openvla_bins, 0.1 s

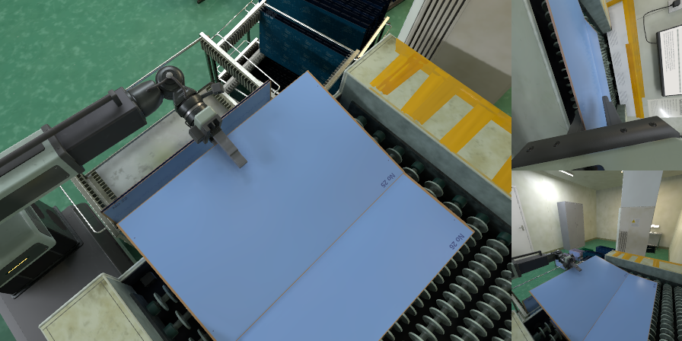R -39 -18 893, 65 76 -3, 18 -19 -97, 27. Camera 1737, -2 -40 -91

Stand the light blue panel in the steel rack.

128 128 128 128 128 128 0
